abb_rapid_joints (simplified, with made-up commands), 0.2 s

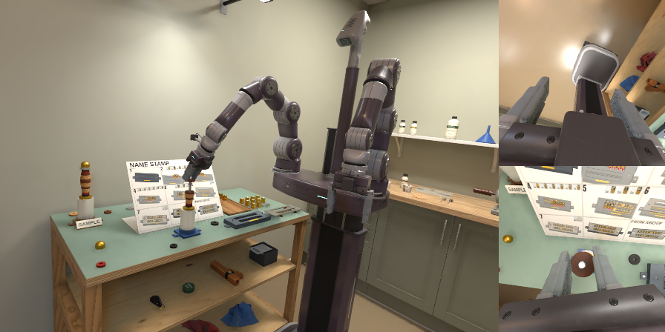R joints 7 12 35 93 -50 40 -72, 460 -345 1100, 13 -51 -85, -97 -25 0, 33. L joints 11 -9 24 133 0 33 0, 275 232 1102, -1 0 -100, 20 -98 0, 94. Torso joints 812. Base. Camera 1058 599 1363, -69 -70 -18, -72 68 10
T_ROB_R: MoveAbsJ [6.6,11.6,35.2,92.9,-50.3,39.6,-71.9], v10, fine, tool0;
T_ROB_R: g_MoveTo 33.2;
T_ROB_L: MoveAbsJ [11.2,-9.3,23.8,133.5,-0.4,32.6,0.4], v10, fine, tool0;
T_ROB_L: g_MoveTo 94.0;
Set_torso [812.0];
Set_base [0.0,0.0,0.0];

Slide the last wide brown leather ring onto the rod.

T_ROB_R: MoveAbsJ [6.6,13.5,38.4,91.8,-54.5,36.9,-66.6], v150, fine, tool0;
T_ROB_R: g_MoveTo 23.6;
